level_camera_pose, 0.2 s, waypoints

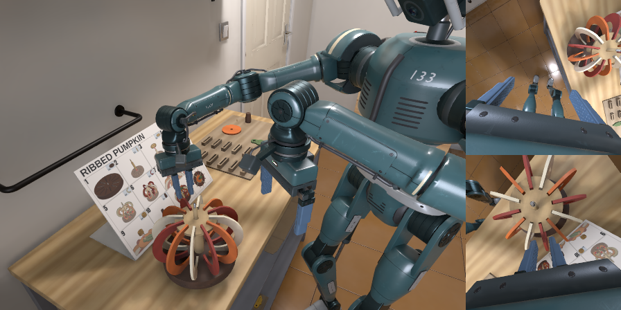R -137 529 636, 7 99 -13, -87 0 -48, 24. L 90 393 427, 0 100 0, -41 0 91, 110. Base. Camera 719, 0 54 84, 100 1 0
R466632409507599487413500452024 L522598357500600500459500591110 B500500500

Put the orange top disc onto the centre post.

R466629412507599487413500452064
